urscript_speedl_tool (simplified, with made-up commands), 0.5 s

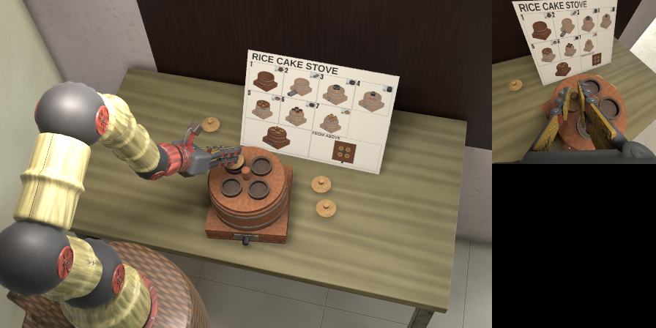R -147 1355 886, 57 66 48, 73 -15 -66, 15. Base. Camera 2368, -7 85 53, 100 8 0

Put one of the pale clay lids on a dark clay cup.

speedl(in_tool([-0.024, -0.007, 0.033, 0.00, 0.00, 0.00]), a=5)
rq_move(234)
set_base([0.000, 0.000, 0.000])
